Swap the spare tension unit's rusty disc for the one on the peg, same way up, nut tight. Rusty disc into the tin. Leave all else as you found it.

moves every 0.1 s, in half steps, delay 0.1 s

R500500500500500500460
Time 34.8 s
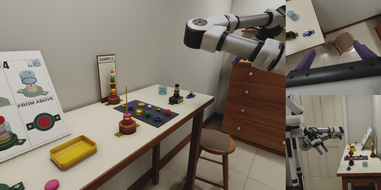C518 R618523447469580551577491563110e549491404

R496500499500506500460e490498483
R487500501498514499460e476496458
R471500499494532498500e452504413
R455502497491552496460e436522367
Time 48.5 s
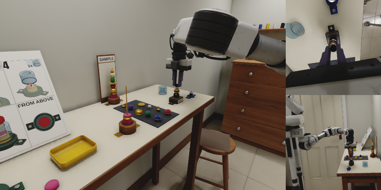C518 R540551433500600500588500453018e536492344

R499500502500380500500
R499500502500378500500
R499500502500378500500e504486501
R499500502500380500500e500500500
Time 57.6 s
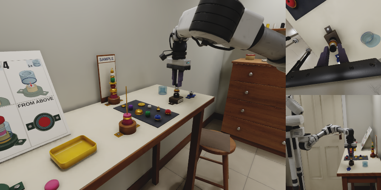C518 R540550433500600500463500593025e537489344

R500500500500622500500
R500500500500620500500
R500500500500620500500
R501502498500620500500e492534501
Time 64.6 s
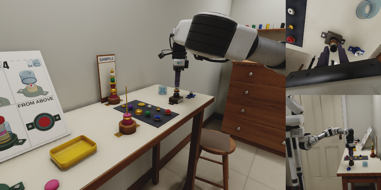C518 R540550433500600500537500593025e535497344

R500500500500620500500
R502498501500620500500
R500500500500620500500e495528504
R500502500500622500500
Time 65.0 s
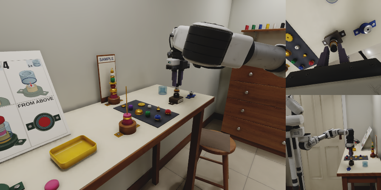C518 R540550433500600500594500535025e534501344

R500502500500622500500
R500500500500620500500
R501500498500620500500
R500500500500620500500e501492498
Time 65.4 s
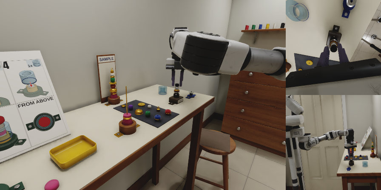C518 R540550433500600500589500454025e534506345

R500500500500620500488
R500498500500618500500
R500500500500608500500
R500500500500570500500
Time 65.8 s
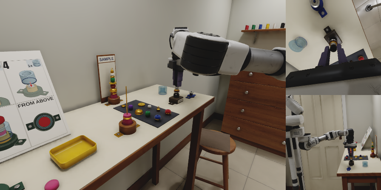C518 R540550433500600500529500404017e534506345

hold
hold
R500500500500500500494
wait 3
R500500500500456500500
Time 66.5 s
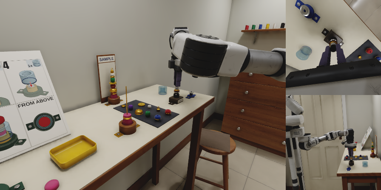C518 R540550433500600500516500401017e534506345

R500500500500414500500
R500500500500386500500
R500500500500382500500
R499500502500380500500
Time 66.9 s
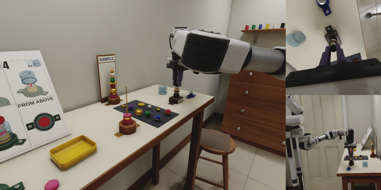C518 R540550433500600500575500434017e534503344

R499500502500380500500
R499500502500378500500
R499500502500378500500
R499500502500380500500
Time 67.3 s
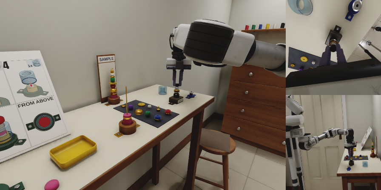C518 R540550433500600500599500512017e535497344

R499500502500380500500
R499500502500380500500e507474498
R499500502500378500500
R497498500500378500500
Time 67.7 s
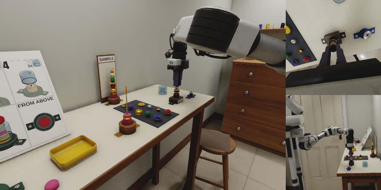C518 R540550433500600500558500581017e537492344

R497498500500378500500
R497498500500380500500
R497496500500380500500e502496501
R497496500500380500500e499504502
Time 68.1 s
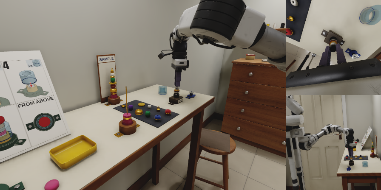C518 R540550433500600500479500598017e539486344

R497496500500378500500
R497494500500382500500
R497494500500392500500
R497498500500432500500
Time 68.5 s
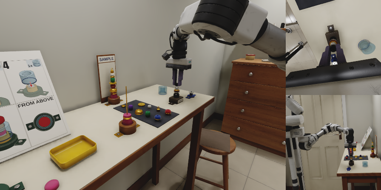C518 R540549433500600500415500552017e540482344

R500500500499472502500
hold
R500500500500500500500
hold
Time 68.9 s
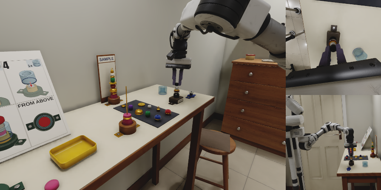C518 R540549433500600500409500541017e541480344

R500494500500504500500e495510496
R501484498500510500500e494514495
R501480496500516500500e490526493
R501486491500520500500e493526490
